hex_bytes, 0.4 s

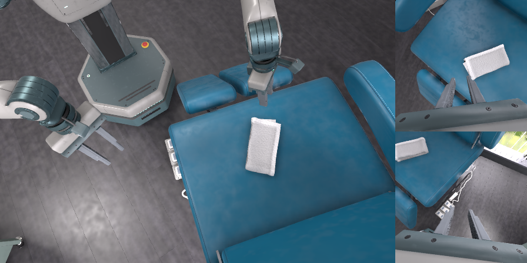R -284 642 179, 24 96 -17, -64 2 -77, 43. L 179 691 373, 22 97 -7, -43 3 -90, 35. Camera 1472, -6 93 35, 100 6 0

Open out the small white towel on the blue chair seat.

6EB9D18A78409286DDB4A8F1A50ACA8438B5633C41
